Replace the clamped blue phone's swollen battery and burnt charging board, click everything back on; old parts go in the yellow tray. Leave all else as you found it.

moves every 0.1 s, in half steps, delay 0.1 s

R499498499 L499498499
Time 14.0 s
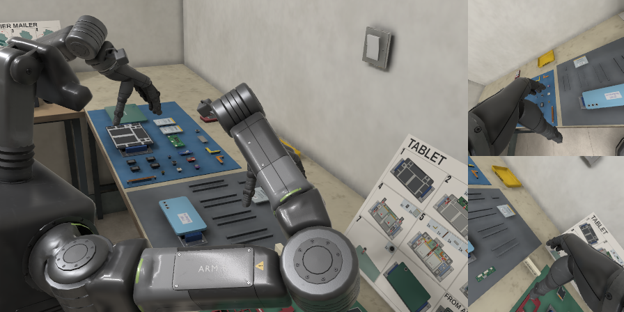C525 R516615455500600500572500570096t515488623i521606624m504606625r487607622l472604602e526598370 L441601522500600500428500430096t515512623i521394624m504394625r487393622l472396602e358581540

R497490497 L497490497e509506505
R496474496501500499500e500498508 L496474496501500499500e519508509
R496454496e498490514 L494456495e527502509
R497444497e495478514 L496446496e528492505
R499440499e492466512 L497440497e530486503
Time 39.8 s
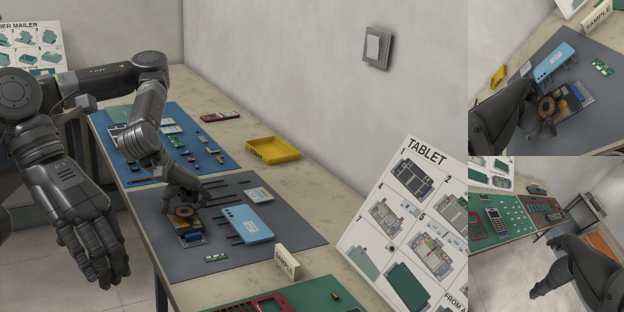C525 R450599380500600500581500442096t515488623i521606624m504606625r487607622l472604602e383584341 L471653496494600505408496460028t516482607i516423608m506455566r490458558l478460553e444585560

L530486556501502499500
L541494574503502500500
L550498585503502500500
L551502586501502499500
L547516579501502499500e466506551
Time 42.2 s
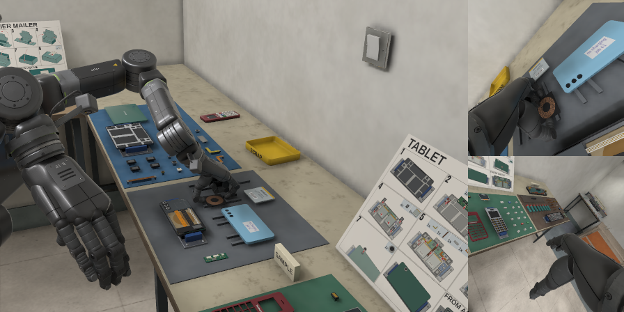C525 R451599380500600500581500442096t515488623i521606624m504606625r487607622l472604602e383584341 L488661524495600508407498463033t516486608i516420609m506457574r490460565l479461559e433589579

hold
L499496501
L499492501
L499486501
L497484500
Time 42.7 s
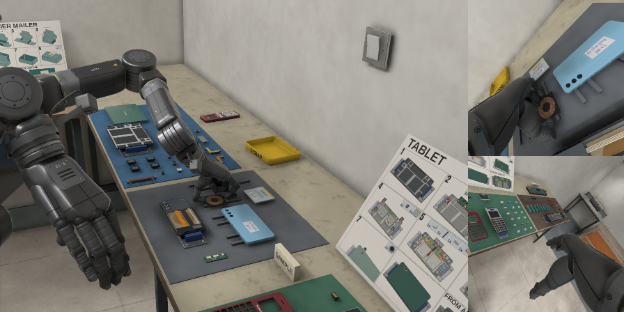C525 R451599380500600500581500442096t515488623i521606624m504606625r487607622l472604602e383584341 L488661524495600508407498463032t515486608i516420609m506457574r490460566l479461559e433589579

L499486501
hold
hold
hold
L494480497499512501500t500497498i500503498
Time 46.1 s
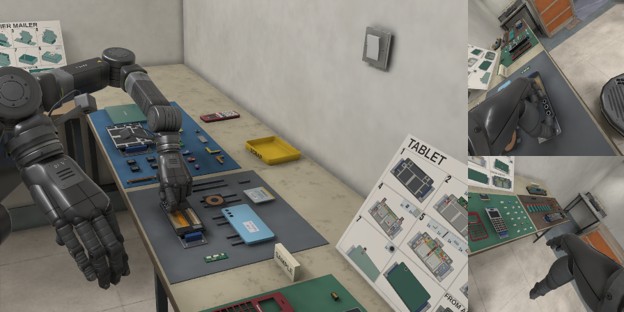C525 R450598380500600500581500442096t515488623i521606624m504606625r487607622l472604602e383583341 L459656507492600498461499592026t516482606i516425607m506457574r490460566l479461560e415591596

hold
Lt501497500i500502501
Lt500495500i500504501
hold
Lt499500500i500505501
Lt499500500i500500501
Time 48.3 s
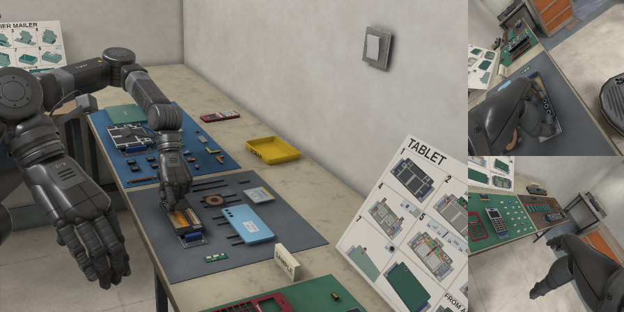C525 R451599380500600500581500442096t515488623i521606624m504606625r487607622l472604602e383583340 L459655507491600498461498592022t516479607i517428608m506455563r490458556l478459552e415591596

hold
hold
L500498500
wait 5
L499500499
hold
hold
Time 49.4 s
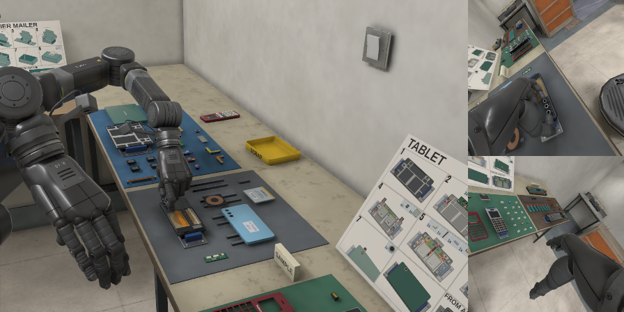C525 R450598380500600500581500442096t515488623i521606624m504606625r487607622l472604602e383583341 L458654507491600498461498592022t516479607i517428608m506455563r490458556l478458551e415590596

hold
L513490507
L530482515
L555486524e511494494
L570500530499498499500e515496490
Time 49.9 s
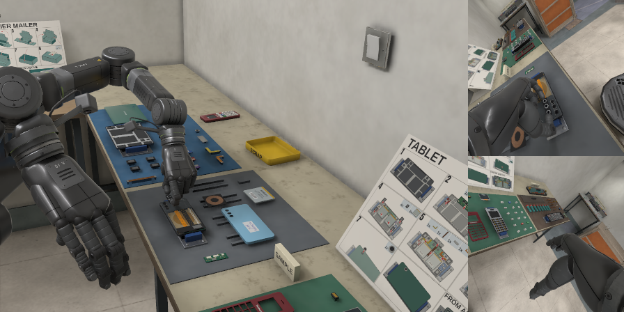C525 R450598380500600500581500442096t515488623i521606624m504606625r487607622l472604602e383583341 L462652509491600498461498592022t516479607i517428608m506455563r490458556l478458551e415590596

L573522533
L560540526
L535556519
L514546508
L503528503
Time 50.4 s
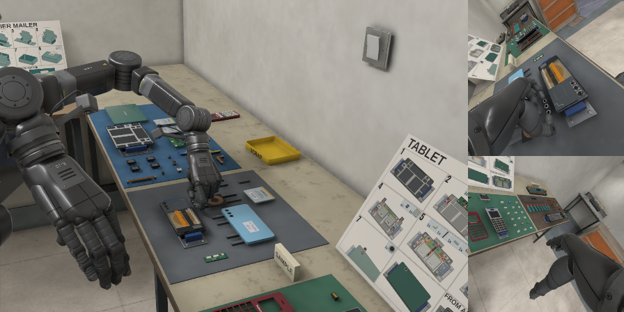C525 R451599380500600500581500442096t515488623i521606624m504606625r487607622l472604602e383583341 L477660515491600497461499592022t516479607i517428608m506455563r490458556l478458551e420593592

L499514501
L497504500
L497500500499500499500
hold
hold
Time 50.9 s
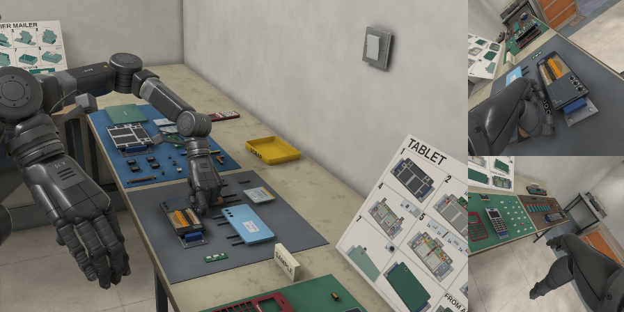C525 R450598380500600500581500442096t515488623i521606624m504606625r487607622l472604602e383583341 L477663515492600497460500592022t516479607i517428608m506455563r490458556l478458551e420594592

Lt501492498i501509497r500499500
Lt500497499i500503499
L497502500t500501500i500499500r500501500
Lt500502500r500501500
Lt500503500i500498500
Lt499503500i500497500
hold
L499502501t500503501i500497501
Lt500503501
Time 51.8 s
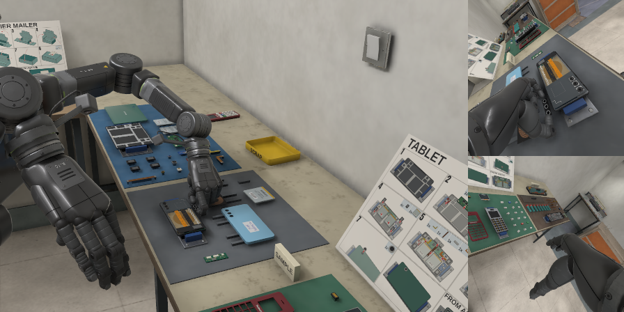C525 R450599380500600500581500442096t515488623i521606624m504606625r487607622l472604602e383583341 L477663515492600497460500592025t516481606i517426607m506455563r490458556l478458551e420595592

Lt500503501i499498501
Lt499504501
L497500503
L497496503
L497490503
L499486501t500502500m500501511r500502510l501503509
L497488500t500499500i500503499
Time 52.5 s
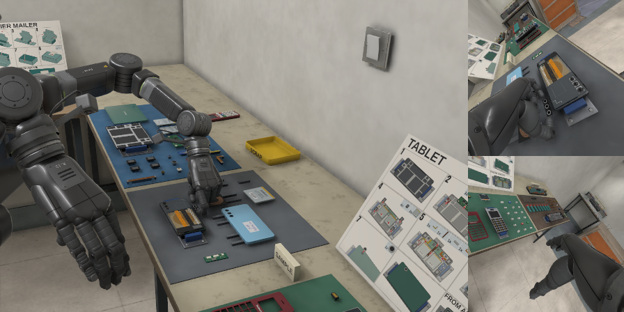C525 R451599380500600500581500442096t515488623i521606624m504606625r487607622l472604602e383583341 L477662515492600497460500592030t515485607i517424608m506455563r491458556l478459551e420594592

Lt501493499i501508497m500500506r499500506l500501505
Lt501498500i500501500m500500503r499499502l500500502
Lt501495498i500502499m500500501r500499500l500499500
Lt500501499i499495501m500500502r500500501l500500501
L497488500t499505502i499493502
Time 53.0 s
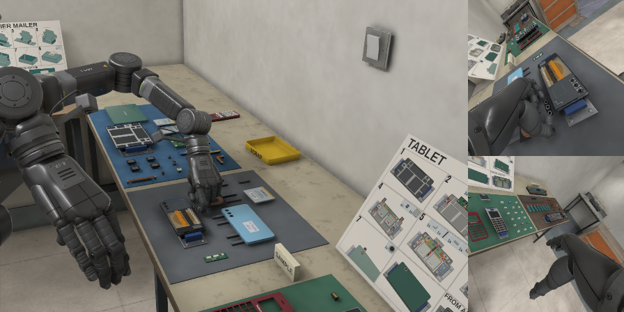C525 R451598380500600500581500442096t515488623i521606624m504606625r487607622l472604602e383583341 L477661515492600497460500592022t516480606i517428607m506457574r490459565l479461559e420594592

L496468499t499506502
L481454491499500501500e492480506
L458448480497500503500e486476509
L440462471497500506500
L430478467497500506500
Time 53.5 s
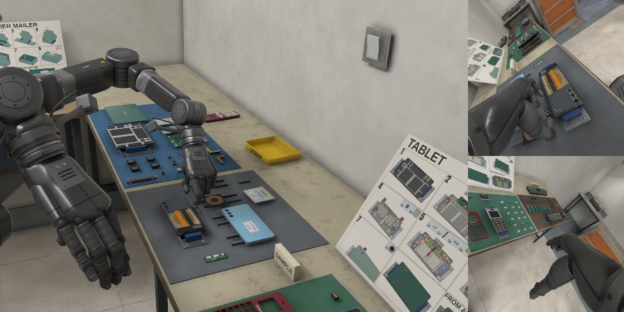C525 R451599380500600500581500442096t515488623i521606624m504606625r487607622l472604602e383584341 L472653512491599496460500592031t516485608i516421609m506456574r490460566l478461559e418591594

L435496470496500504500
L454508479497500503500
L476512488
L490508496
L496502499
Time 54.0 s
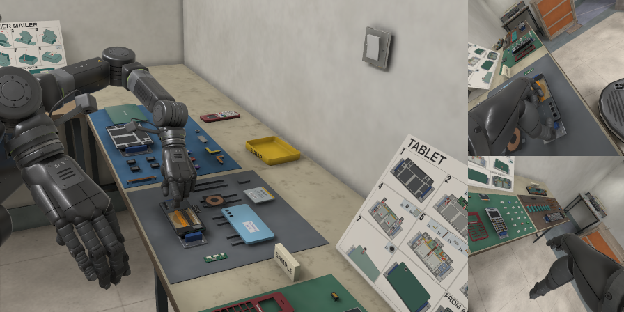C525 R450598380500600500581500442096t515488623i521606624m504606625r487607622l472604602e383584341 L460653507488599494460501592031t516485608i516421609m506456574r490460566l478461559e415590595

hold
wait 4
L499506501
L499516501499500501500
L499518501
L499514501
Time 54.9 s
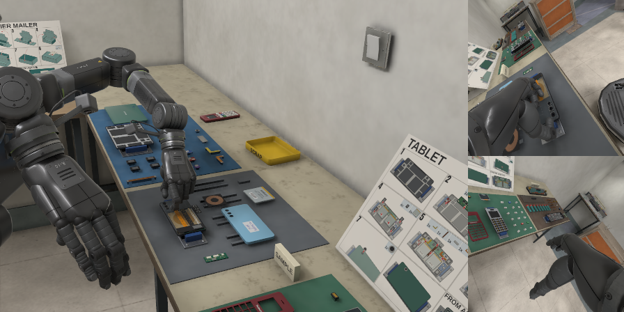C525 R450598380500600500581500442096t515488623i521606624m504606625r487607622l472604602e383584341 L460655507487599494460501592031t516485608i516421609m506456574r490460566l478461559e416591595

hold
L497504500
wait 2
Lt500497499i500503499
Lt501495498i501505499
Lt500499500i500501500
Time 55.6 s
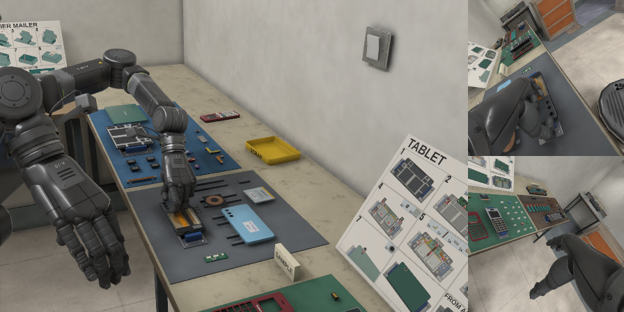C525 R450599380500600500581500442096t515488623i521606624m504606625r487607622l472604602e383584341 L460657507487599493460501592031t515485608i516421608m506456574r490460566l478461559e416592595

Lt500498500i500501500m500500499r500500499l501500499
Lt500497501i500503500m500500497r500500497l501500498
Ll501500497
Lm500500497r500500497
L500500500t500497500m500500497l500499498
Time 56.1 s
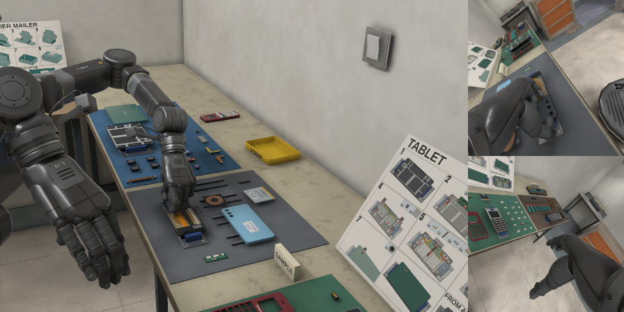C525 R450598380500600500581500442096t515488623i521606624m504606625r487607622l472604602e383584341 L460657507487599493460501592029t516484608i516423608m506456572r490460563l479461557e416592595

L500498500m500500497r500499498
L500494500l500499498
L499492501t501495498i501503498
L499490499
L499488499t501494498i501506498m500500499r500500499
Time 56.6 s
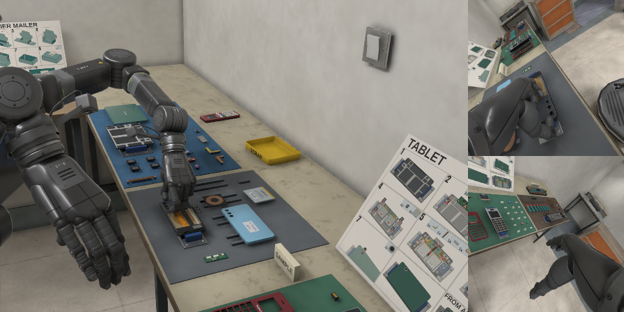C525 R451599380500600500581500442096t515488623i521606624m504606625r487607622l472604602e383584341 L460656507487599494460500592028t516483607i516423608m506456569r490459561l479460555e416592595

L499484499t501494498i501507498m500500498
L499484499t500493498i501507498r500499498l500500499
L497490500i501508498m500499498r500499498l500499498
L499490501t500492498i501509498m500499498r500499498
L499486501
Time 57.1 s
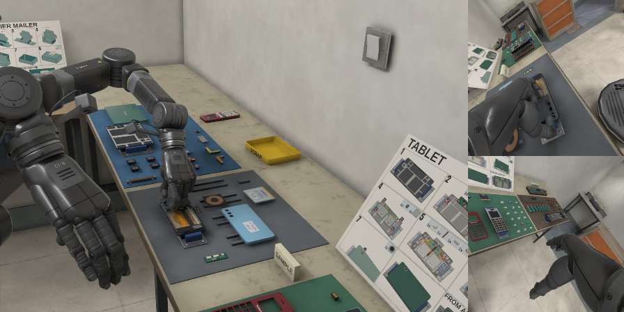C525 R450598380500600500581500442096t515488623i521606624m504606625r487607622l472604602e383584341 L460654507487599494460501592028t517482607i516423608m506456566r490458559l478459553e415591596

L497484500i501509497m500500497r500499498l500500499
L499488499
hold
hold
L499498501
hold
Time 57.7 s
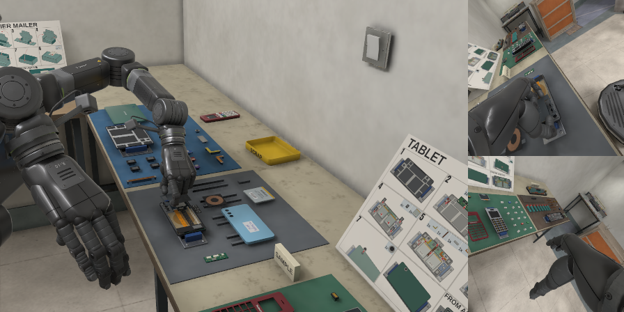C525 R450599380500600500581500442096t515488623i521606624m504606625r487607622l472604602e383584341 L460652507487599494460501592028t517482607i516423608m506455563r490457557l478459552e415591596

L498498514t500493498i501508498r499500499l500499499
L497498535t500494498i501507498
L495498564500502500500e456502527
L495500588499504501500t500495498i501506498
L495508599496506502500m500500501r500500501l501501501
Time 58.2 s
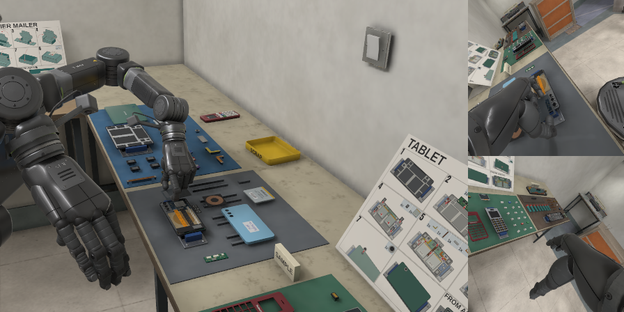C525 R450599380500600500581500442096t515488623i521606624m504606625r487607622l472604602e383584341 L460652516487599494461501592028t517482607i516423608m506455563r489457556l478458551e410591599

L495524599
L494540579499504501500
L496548545t500496499i501506499m500500501r500500501
L499542518l501500501
L500526506501502501500m500500502
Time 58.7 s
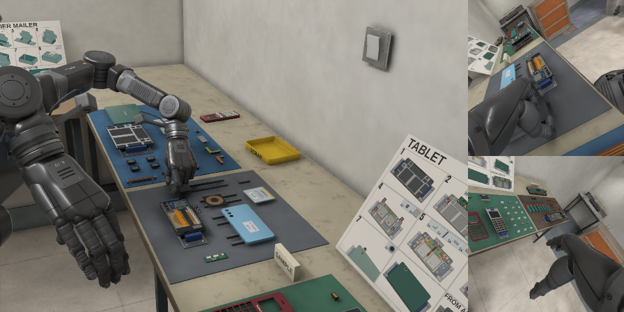C525 R450598380500600500581500442096t515488623i521606624m504606625r487607622l472604602e383584341 L459660534486599492464503593028t517482607i516423608m506455564r490457557l478459552e398595605

L500510500r500500501
hold
hold
L499500499i501505498
Lt499498500i500503499m500501502r500501502l500501502
L499502499t499501500i500501500m500501505r500502504l500500503
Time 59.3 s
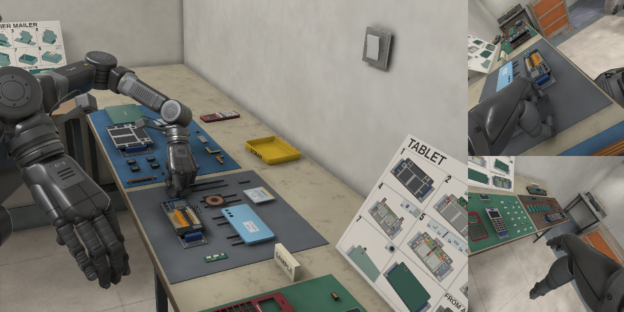C525 R450598380500600500581500442096t515488623i521606624m504606625r487607622l472604602e383584341 L459662534485599492465502594028t517482607i516423608m506455566r490458558l479459553e399596604

Lt499503501i500498501m500500506r500500504l500500504
Lm500500506r500501505l500500503
Lt499503501i499497501m500500504r500501504l500501502
L499498501t499502501r500501503
L499494501t499502501i500499500l500500501
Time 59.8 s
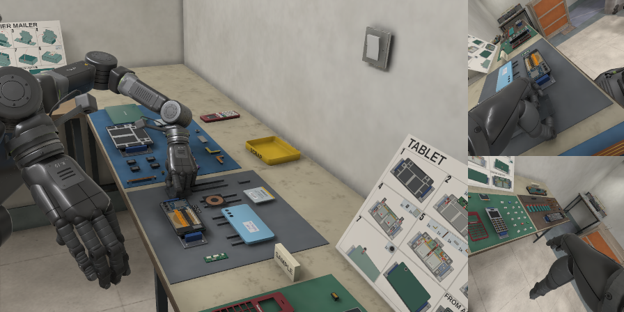C525 R450598380500600500581500442096t515488623i521606624m504606625r487607622l472604602e383584341 L459662534485599492465502594030t516484607i516421609m506456573r490459565l478460557e399596604

L499490501t499502501l501500501
L500486500
L500488500t501500500
Lt501499500l500501501
hold
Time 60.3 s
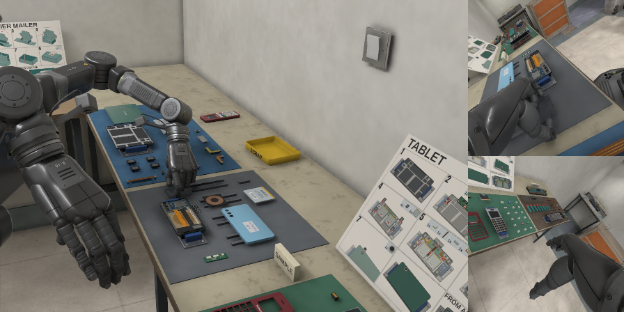C525 R450598380500600500581500442096t515488623i521606624m504606625r487607622l472604602e383584341 L459661535485599492465502594033t515486609i516420609m506456574r490460566l479460559e399596604

hold
L500478494t501495498i501506499
L502458483500498497500t501489498i501512499
L511450456503498494500t501489498i501511499
L520458429504498493500t500497499i500506499e545480481
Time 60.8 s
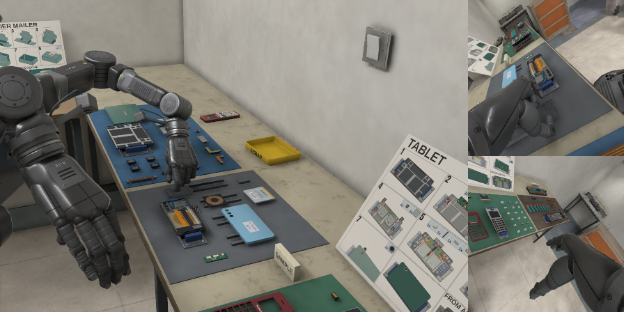C525 R450598380500600500581500442096t515488623i521606624m504606625r487607622l472604602e383584341 L459656532486599492464502593021t517479607i517428608m506456574r490460566l478461559e398595605

L527474410505498491500t500501500i501503500e568472468
L528488403505498491500t500502500i500502500e576476459
Re497502500 L529498401505498491500t500499500e576478453
L528496400503498491500t501496500
L526496401503496491500t500499499i500502499
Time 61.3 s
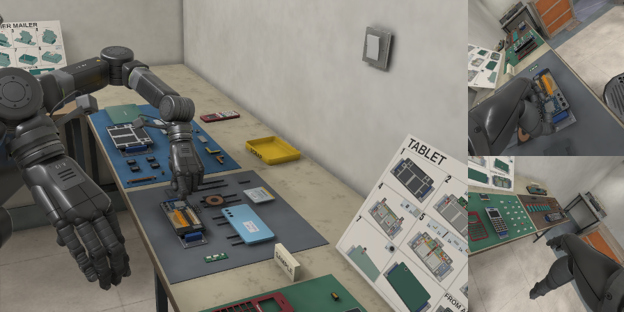C525 R451598380500600500581500442096t515488623i521606624m504606625r487607622l472604602e384584341 L467651510493600497463500593016t517476606i517433608m506456574r490460566l478461559e414590596

L525500403504496490500t500496499i501506498m500500498r500500498l501500499
L528498406504498490500t499500500i500501500m500500501r500501500l501500500
L525498411503498491500t500496499i500502499m500500499r500500499l500500499e563480427
L517500431503498494500t500499501i499497501m500500501r500500501l500500501
L513500454
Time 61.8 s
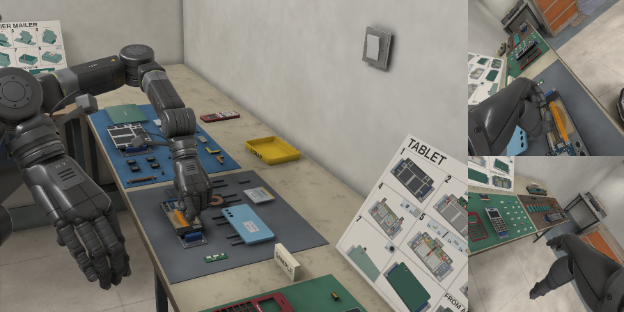C525 R451599380500600500581500442096t515488623i521606624m504606625r487607622l472604602e383584341 L473651487500600500461500592011t517472606i518436607m506457573r490460565l479461559e432585580

L503500479
Li500499500
L499498501499500499500
hold
hold
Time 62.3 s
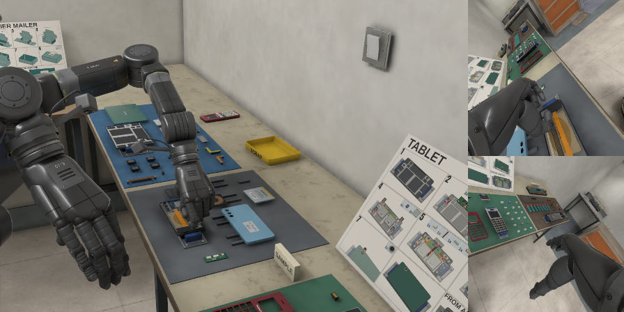C525 R450598380500600500581500442096t515488623i521606624m504606625r487607622l472604602e383584341 L475652482501600500460500592012t517472607i517434608m506457574r490460566l479461560e436584574

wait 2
L483508498
L473516494
L476522494
L489520498
L496516502
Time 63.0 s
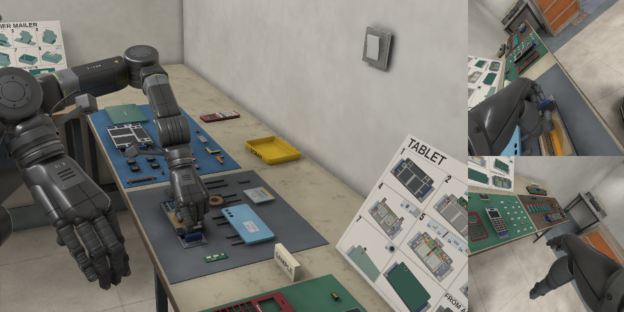C525 R450599380500600500581500442096t515488623i521606624m504606625r487607622l472604602e383584341 L471654481501600500460500592012t517472607i517433608m506457574r490460566l479461560e436585574

L499510501
L499506501
hold
Lt501501500
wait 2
Lt501496501i501505500
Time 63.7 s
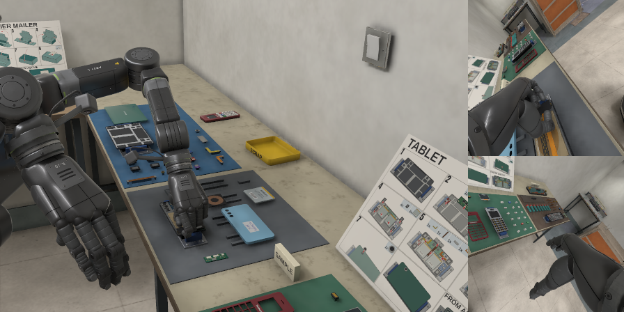C525 R450599380500600500581500442096t515488623i521606624m504606625r487607622l472604602e383584341 L471657481501600500460500592012t517472606i517433608m506457574r490460566l479461560e437586574

hold
Lt500496501i500505500
Lt500497500i500505500
Lt500497500i499500500
Li500499500
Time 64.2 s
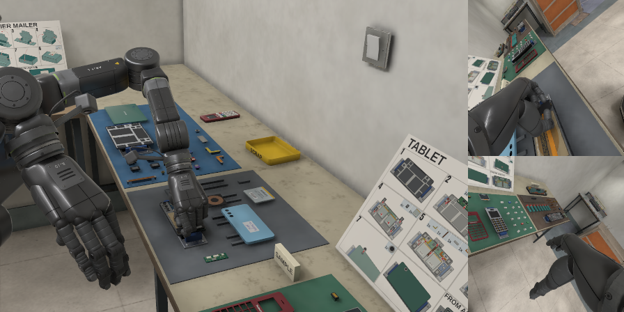C525 R450599380500600500581500442096t515488623i521606624m504606625r487607622l472604602e383584341 L471657481501600500460500592006t517469606i518439608m506457574r490460566l479461560e437586574

Lt500501500i500502499
Lt501498499i501505498m500500499r500500498l500500499
Lm500500497r500500497l500500498
Ll501500497
Lm500500497r500500497
L499500501m500500497r500499498l500499498
L499496501t500498499r500499498
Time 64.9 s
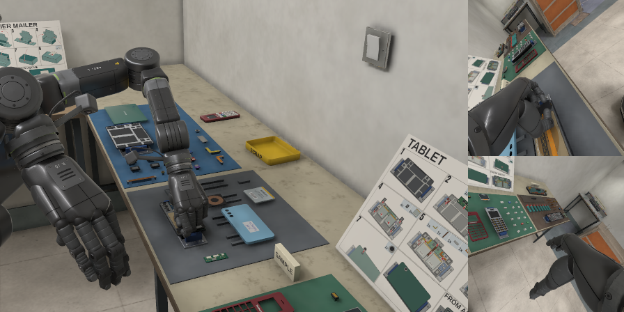C525 R450599380500600500581500442096t515488623i521606624m504606625r487607622l472604602e383584341 L471657481501600500460500592005t518468606i518439608m506457571r490460563l479461557e437586574

L499494501
L499492501
L499488501
L499486501t500497498i501506498
L497488503
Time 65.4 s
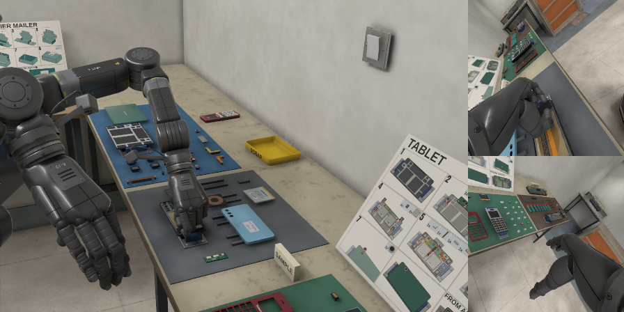C525 R451599380500600500581500442096t515488623i521606624m504606625r487607622l472604602e383584341 L471656481501600500460500592005t518468606i518439608m506457569r490459561l478460556e437586574

L497492503
L499490501e500490497
L499488501
L499482501
L497484500
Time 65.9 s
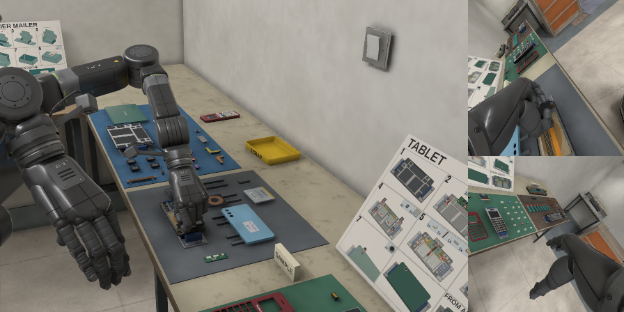C525 R451599380500600500581500442096t515488623i521606624m504606625r487607622l472604602e383584341 L471654481501600500460500592005t518468606i518439608m506457569r490459561l478460556e436584574

hold
hold
L499498501
hold
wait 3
L497498503
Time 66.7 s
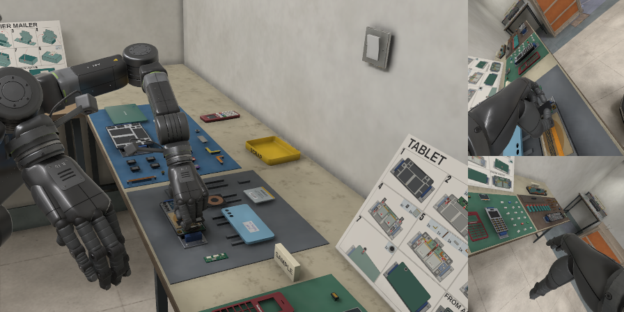C525 R450599380500600500581500442096t515488623i521606624m504606625r487607622l472604602e383584341 L471652481501600500460500592005t518468606i518439608m506457569r490459561l478460556e436584574

hold
hold
hold
L485496519
L469494542501498499500l501500499
L452494570r500499499
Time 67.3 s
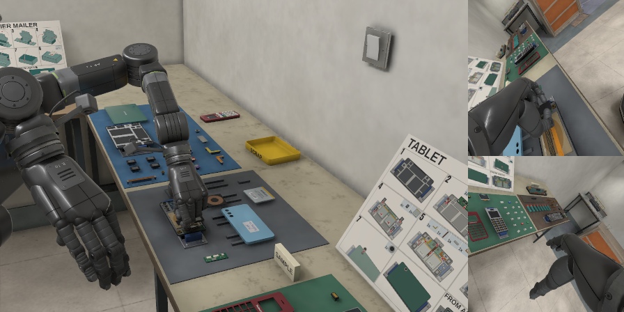C525 R451599380500600500581500442096t515488623i521606624m504606625r487607622l472604602e383584341 L470652482501600500460500592005t518468606i518439608m506457569r490459561l478460556e435584576

L441496584503500497500m500499499
L435498593e415508582
L434498594504500498500m500500499r500500499l500500499
L434500594m500500499
L431504594503498500500r500500499
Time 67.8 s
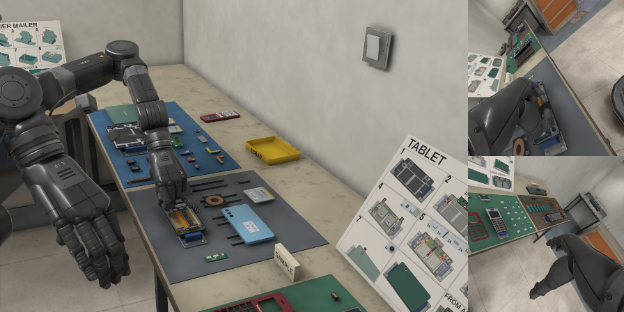C525 R450598380500600500581500442096t515488623i521606624m504606625r487607622l472604602e383584341 L457651502503600502460500592005t518468607i518439608m506456568r490458560l479460555e417586594

L435518590503498500500m500500499l500499499
L442534580504500498500
L459548555
L478552529m500500499r500499499
L495538509
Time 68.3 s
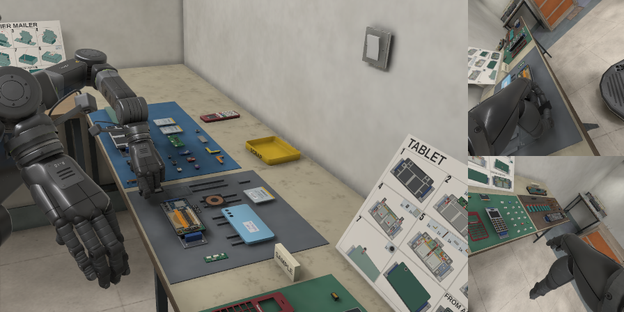C525 R450598380500600500581500442096t515488623i521606624m504606625r487607622l472604602e383584341 L442657523505600504459498591005t518468607i518439608m506456566r490459559l478459553e390595607

L500520503
hold
L500500500
hold
hold
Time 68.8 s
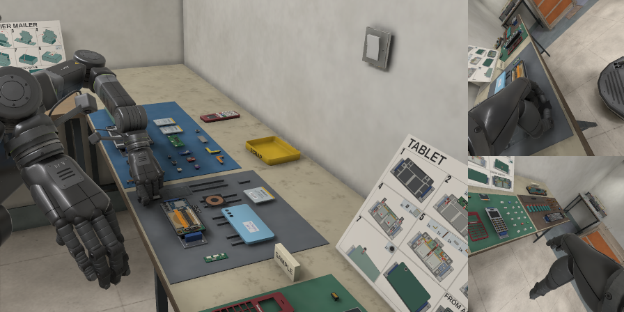C525 R450598380500600500581500442096t515488623i521606624m504606625r487607622l472604602e383584341 L441662524504600504459498591005t518468607i518440608m506456566r490458559l478459553e389596607

L500502500t500498499i500503499
Lt500499500i500501500
L500504500t500501500i500499500
Lt500502500i500498500
Lt500503500i500497500
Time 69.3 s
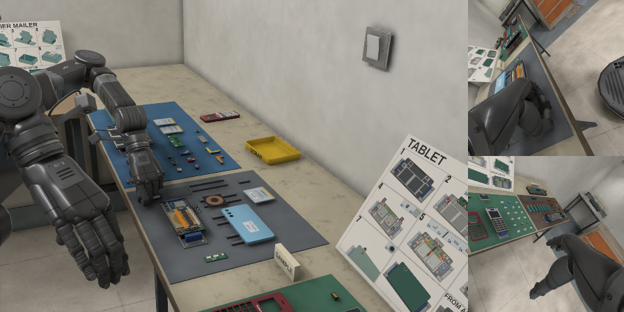C525 R450598380500600500581500442096t515488623i521606624m504606625r487607622l472604602e383584341 L441663524505600504459498591006t517469607i518439608m506456566r490458559l478459553e389596607

Lt500504501i500496501
L500498500t500506500i499491501m500500503r500500502l500500502
L500494500t499504500i498490501m500500506r500500503l500500503
L500490500t500502499i498491500m500500506r500502506l500502505
L500482500i499496500m500500505l501502503
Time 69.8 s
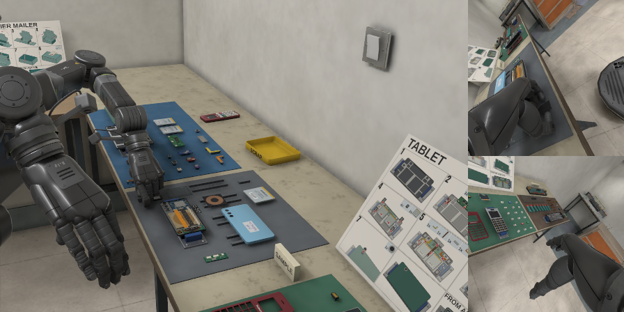C525 R450598380500600500581500442096t515488623i521606624m504606625r487607622l472604602e383584341 L441662524504600504459498591017t517475607i517430608m506456570r490458561l478459555e389596607

L500464500i500501500l501501503
L500446500i501503500m500500502r500500502
L499436499
L499438499i500502500
L500460500
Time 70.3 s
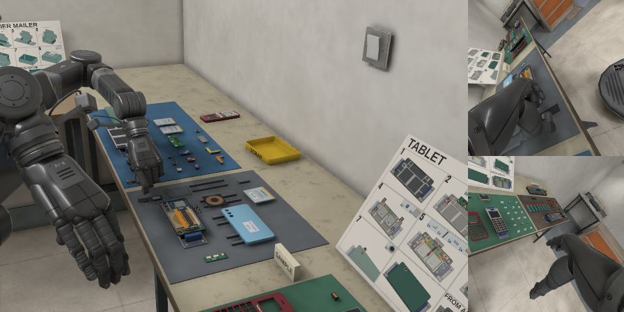C525 R450598380500600500581500442096t515488623i521606624m504606625r487607622l472604602e383584341 L441651524505600505459498591017t517475606i517431608m506456574r490459566l479461559e387596608

L500484500
L500496500
hold
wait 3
L501500499
L503500497
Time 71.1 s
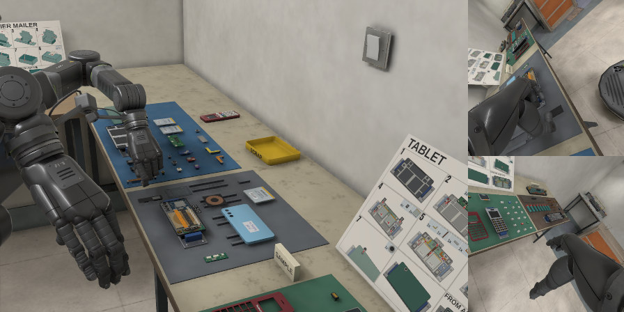C525 R450598380500600500581500442096t515488623i521606624m504606625r487607622l472604602e383584341 L441648524504600505459498591016t517475606i517432608m506456574r490459566l479461559e387595608

hold
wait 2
Lt500500501i500499502
Lt500505509i498492511
Lt502519517i498478517
Lt499530516i499470513
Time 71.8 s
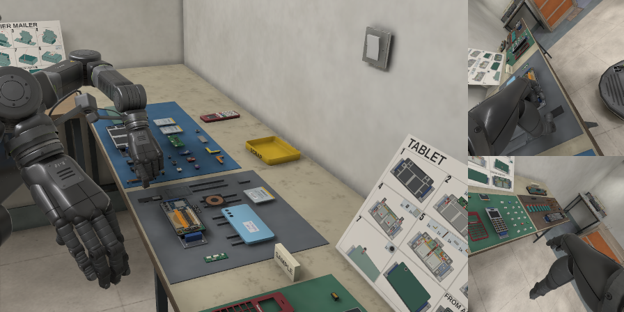C525 R450598380500600500581500442096t515488623i521606624m504606625r487607622l472604602e383584341 L442648523504600505459498591022t518478612i516426616m506456574r490459566l479461559e388595608

Lt499529508i500476505
Lt497519500i500485499
Lt498509498
Li500498499
hold
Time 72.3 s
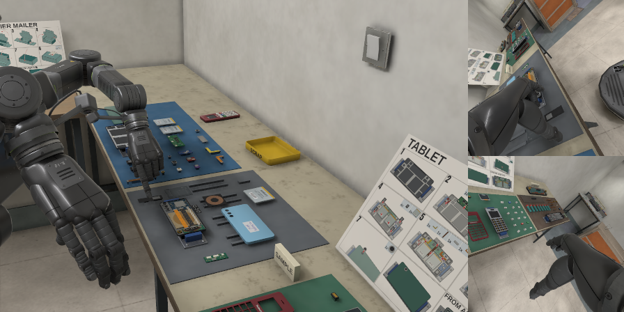C525 R450598380500600500581500442096t515488623i521606624m504606625r487607622l472604602e383584341 L442648524504600505459498591070t516511623i515396624m506456574r490459566l479461559e388595608

hold
hold
hold
L514494485499500501500t500492501i500503500
L530490468497500506500t500491501i500504500
L552490447493500510500t500492501e591460470
